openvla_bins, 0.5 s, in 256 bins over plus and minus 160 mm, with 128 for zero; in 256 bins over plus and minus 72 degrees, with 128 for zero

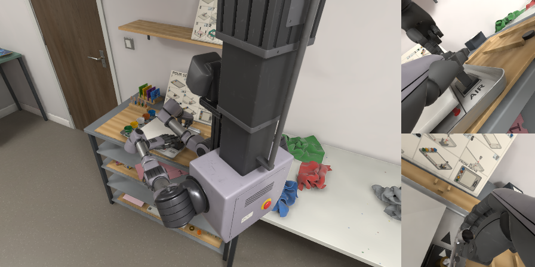R -99 -41 1520, -3 79 61, 65 -45 61, 20, tips 14 27 124, 22 62 126, 5 62 126, -12 43 56, -28 40 51. L -206 107 1474, 34 55 77, -74 66 -15, 29, tips 56 -104 74, 30 -143 97, 5 -153 102, -20 -145 98, -44 -122 85. Base. Camera 1019, 2 -79 -61

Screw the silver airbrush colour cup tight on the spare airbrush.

128 128 127 130 53 70 80 129 127 128 128 134 127 128 133 127 128 126 135 128 127 133 128 128 128 128 128 128 39 128 128 128 128 128 128 128 128 128 128 128 128 128 128 128 128 128 128
